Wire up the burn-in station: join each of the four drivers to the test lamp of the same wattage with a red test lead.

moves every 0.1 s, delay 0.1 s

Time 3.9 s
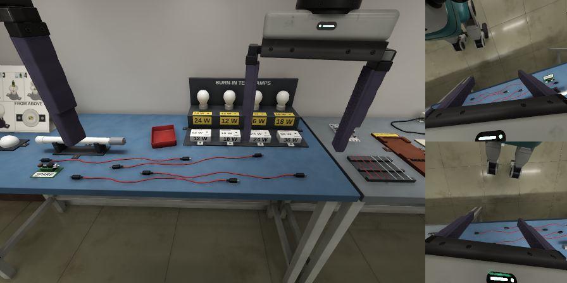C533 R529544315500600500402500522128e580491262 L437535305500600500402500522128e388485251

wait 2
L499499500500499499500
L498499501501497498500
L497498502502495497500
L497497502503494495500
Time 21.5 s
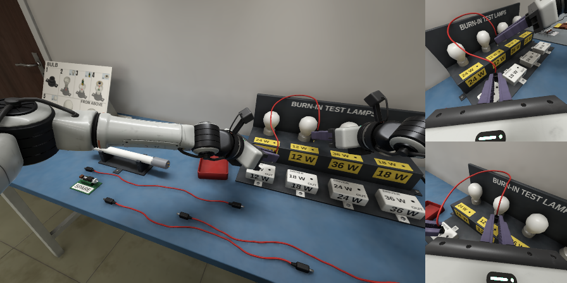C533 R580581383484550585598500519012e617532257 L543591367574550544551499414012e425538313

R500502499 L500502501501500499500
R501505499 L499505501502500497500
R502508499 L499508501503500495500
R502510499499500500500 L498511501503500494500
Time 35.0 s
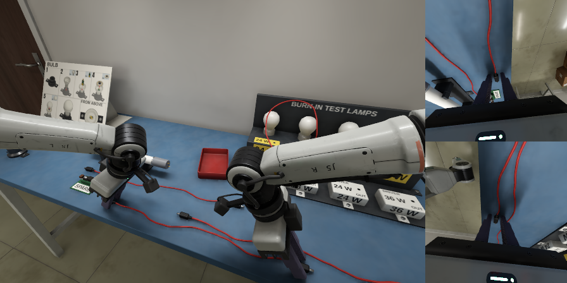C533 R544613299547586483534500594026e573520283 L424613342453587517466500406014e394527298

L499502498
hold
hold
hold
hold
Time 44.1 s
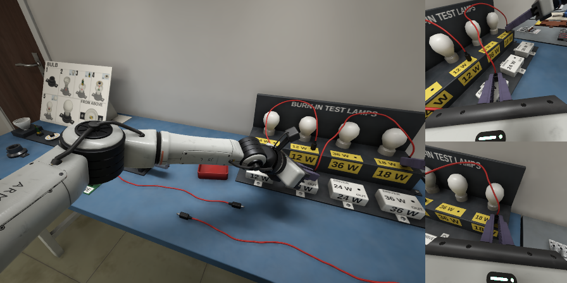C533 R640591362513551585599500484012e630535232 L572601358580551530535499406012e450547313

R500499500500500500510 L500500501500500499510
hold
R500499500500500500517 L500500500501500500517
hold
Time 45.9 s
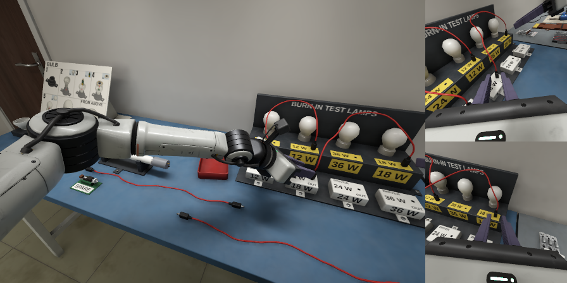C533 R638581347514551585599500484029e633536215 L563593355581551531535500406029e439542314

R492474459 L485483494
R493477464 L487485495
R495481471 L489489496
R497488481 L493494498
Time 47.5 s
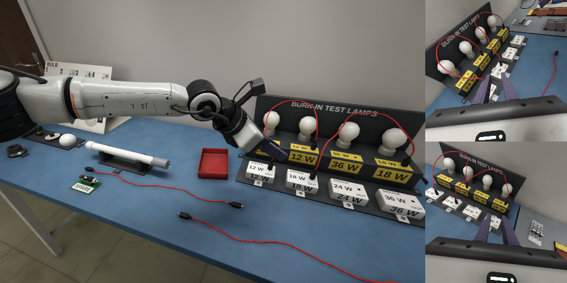C533 R620563318509566575599489497029e632541197 L539576353571566526526510404029e422526310

R464492486485492494500 L460479505503507516500
R464492485484492494500e498470527 L459479505503507516500
R465492485485491494500 L459479506502507516500
R468492487486492495500 L462481506502506515500
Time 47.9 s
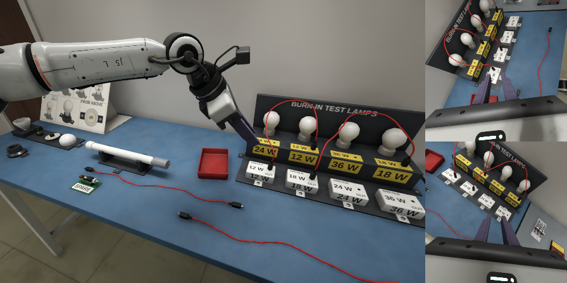C533 R602559311508582557597480516029e632528210 L519565356554582521510519402029e416517306

R472494489488493496500 L468483505502505513500
R481495492491495497500 L477488504502504509500
R489497495495497498500 L487493502501502506500
R495499498 L494497502
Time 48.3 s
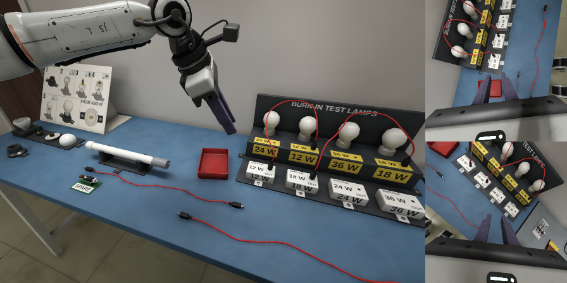C533 R593556307509589546594477526029e630520218 L508559357543588520501522402029e416513305

L499500501500500501500
hold
L500500500
B500500501
B504500510
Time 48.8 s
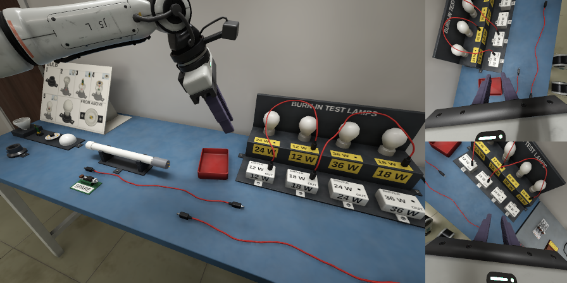C533 R593556307508589546594478526029e629519218 L507559357542588520501522402029e416513305

B511500526
R499501502 B518501543
L499502502 B522501555
L498501501 B525501561
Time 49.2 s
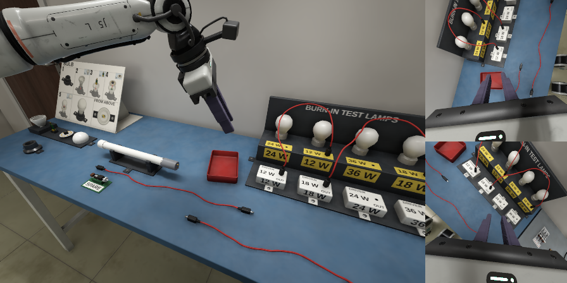C533 R592556307508589546594478526029e629520219 L507559358542588520501522402029e416513305

R499500500 B525501560
B522501554
B517501542
R501499499500500500500 B510501526
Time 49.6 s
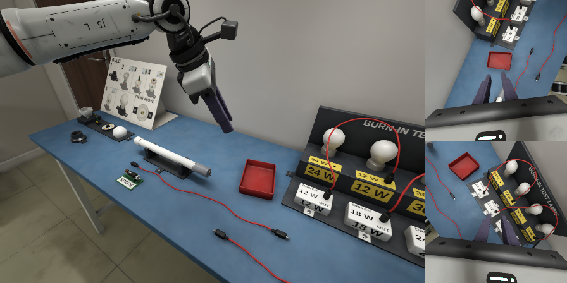C533 R592557307508589545594478526029e629519218 L507559357542588520501522402029e416513304

L501499499
R501499498 L502499498
hold
hold
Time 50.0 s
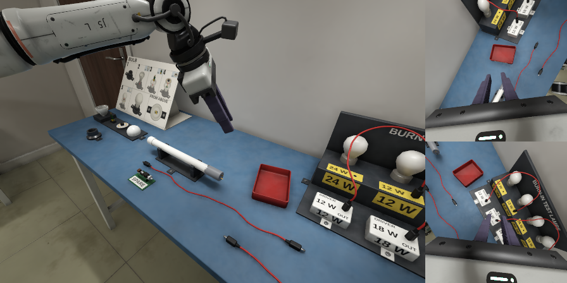C533 R592556307508589545594478526029e629519219 L507559357542588520501522402029e416513305

hold
hold
hold
R496503500498499499500 L495502502500501502500
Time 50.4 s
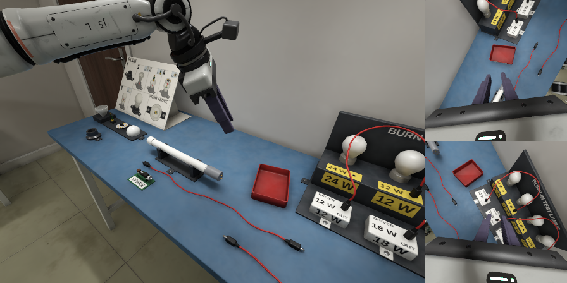C533 R593556307508589545594478526029e629519219 L507559357542588520501522402029e416513305

R491506501496497498500 L488506504501502505500
R485511501492495497500 L479511507502504508500
R479515501489494495500 L471513510502505511500
R475517502487492494500 L464516512502506514500
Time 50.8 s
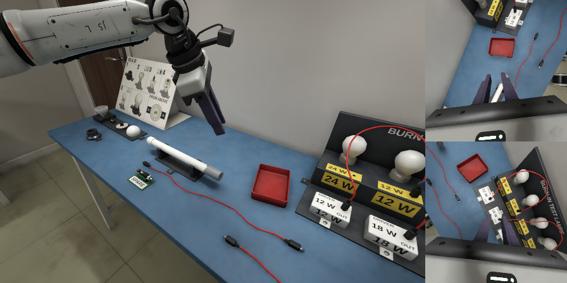C533 R588560307510592538591477533029e628517223 L501562360535592520494524403029e416513305

R473518502485492494500 L462518513502507516500
R473519502485492494500 L461517514503507516500
R473519502486491494500 L461517513503506516500
R473518501486491494500e472489538 L461517513503506516500
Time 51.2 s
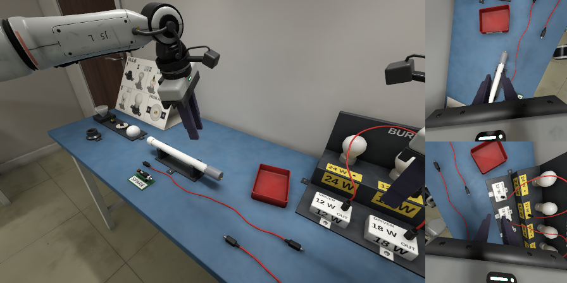C533 R574569308517597515582478552029e616508245 L481571366512597522477524406029e415514305

R473518501485491494500e469491538 L462516513503507516500
R473517502485491495500 L462516514502507516500
R473517502486492495500 L461516514502507515500
R474517502486492494500 L462516514503507515500e498500499
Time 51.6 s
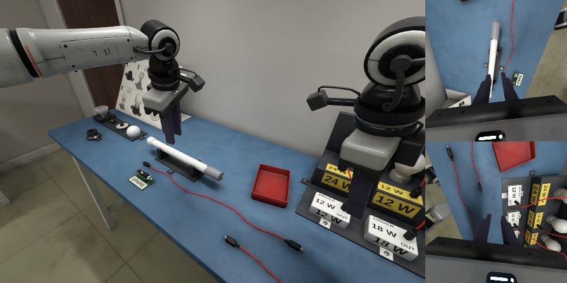C533 R564576308523597498574484565029e605506258 L466578371493597524463520409029e415515305

R474517502486491494500 L462515514503506516500
R474518502486491494500 L463515514503506515500
R474521502487492495500e456508527 L464519513503506514500
R475526502489494495500e457508522 L468525511502505512500
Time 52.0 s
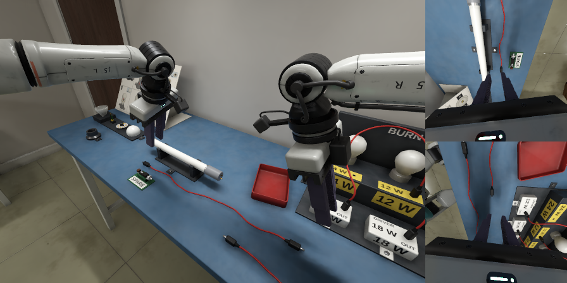C533 R552584309534592480563493577029e588510273 L449585377474592530450514414029e413516305

R478530502492495496500e464515519 L474529509502504510500
R483532501494496498500e475520515 L481531507502503507500
R488529501497498499500 L488529505501502504500
R493520500499499500500 L494521502
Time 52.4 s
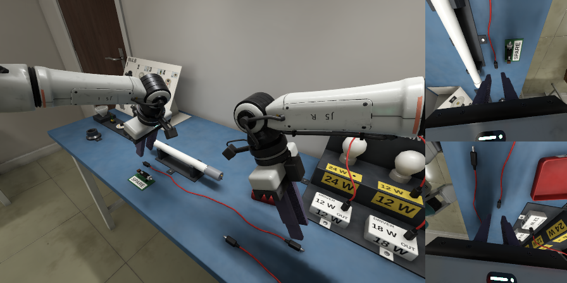C533 R542599310541587471558500582029e570519283 L438599381464587534444508418029e412522306

R497511500 L498511501
R499505500 L499504500
hold
hold
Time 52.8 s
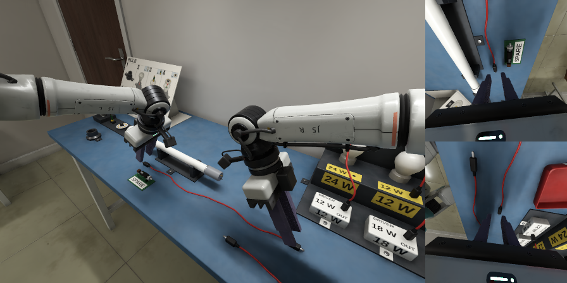C533 R541602310541587471557500582029e569521283 L437603381463587534444508418029e412524307

hold
R502504502 L501505500500500500497
R504510503500500500497 L501510501500499500494
R505517504 L501516501500498500500
R505520504500499500500 L501520501
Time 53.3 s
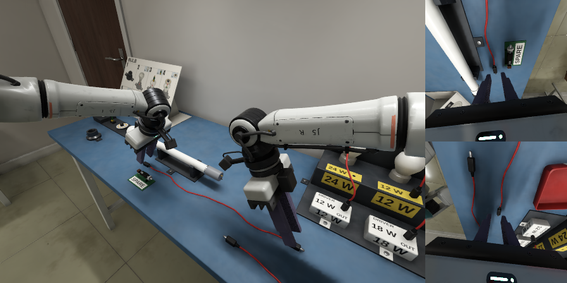C533 R542604310541587471557500582029e569522284 L438605382463587534444508417029e412525307

R503518502 L501519501
R500514501 L501514501
R499509500 L500508500
R500504500 L500504500
